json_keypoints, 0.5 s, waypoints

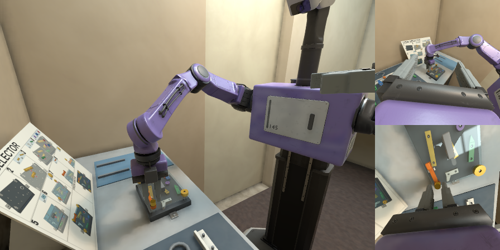R 627 -171 70, -1 0 -100, -92 38 1, 23. L 446 145 402, 39 -92 -9, -92 -39 -3, 94. Base. Camera 822 230 429, -61 -73 -31, -76 65 -2
{"right": {"points": [627.8, -171.0, 189.7, 647.1, -179.1, 69.6, 607.3, -162.7, 69.8]}, "left": {"points": [399.3, 254.9, 412.7, 393.5, 122.8, 399.9, 498.5, 167.0, 403.4]}, "base": [0.0, 0.0, 0.000]}

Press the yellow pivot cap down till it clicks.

{"right": {"points": [627.3, -171.5, 176.5, 646.6, -179.5, 56.4, 606.8, -163.2, 56.6]}, "left": {"points": [399.2, 254.9, 412.6, 393.4, 122.8, 399.8, 498.4, 167.0, 403.2]}, "base": [0.1, 0.0, 0.000]}
